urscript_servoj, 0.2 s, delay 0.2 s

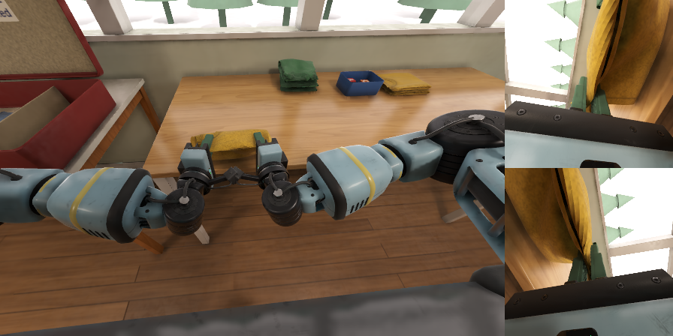R joints 120 25 -112 122 -12 -92 18, 574 -54 113, 99 12 -4, 4 1 100, 8. L joints 116 32 -109 125 -16 -88 15, 573 77 116, 99 -14 -3, -3 0 -100, 9. Torso joints 322. Base. Head -5 50. Camera 217 -7 418, 64 -6 -77, -9 -100 0
servoj([2.0877, 0.4422, -1.9607, 2.1344, -0.2133, -1.6059, 0.3155]) # right
rq_move(237) # right
servoj([2.0274, 0.5514, -1.9053, 2.1821, -0.2877, -1.5402, 0.2617]) # left
rq_move(234) # left
set_torso([0.322])
set_base([0.000, 0.000, 0.0000])
set_head([-0.0885, 0.8740])

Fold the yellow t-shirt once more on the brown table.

servoj([2.0302, 0.4296, -1.9850, 2.1461, -0.2513, -1.6438, 0.3212]) # right
rq_move(242) # right
servoj([1.9703, 0.5479, -1.9279, 2.1990, -0.3251, -1.5703, 0.2675]) # left
rq_move(243) # left
